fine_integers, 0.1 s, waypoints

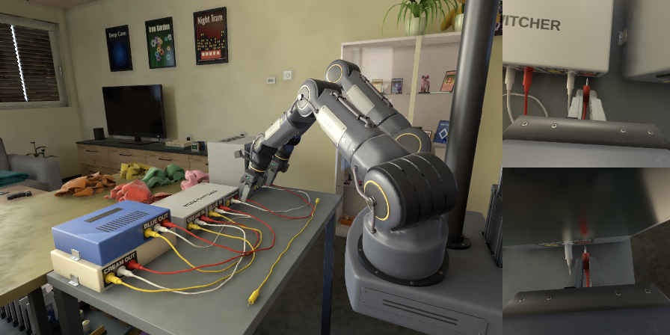R 589 -385 804, 41 0 -91, 0 -100 0, 11. L 589 -172 804, 39 0 -92, 0 -100 0, 11. Base. Camera 66 745 1180, 46 -85 -24, -88 -47 -2
58886,-38484,80428,-30709,54,-6545,1057,58915,-17178,80357,-30760,38,-6299,1057,0,0,0

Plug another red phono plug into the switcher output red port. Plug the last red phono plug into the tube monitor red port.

60040,-38470,80381,-30713,97,-6572,0,60128,-17203,80454,-30765,35,-6279,0,61,6,-7
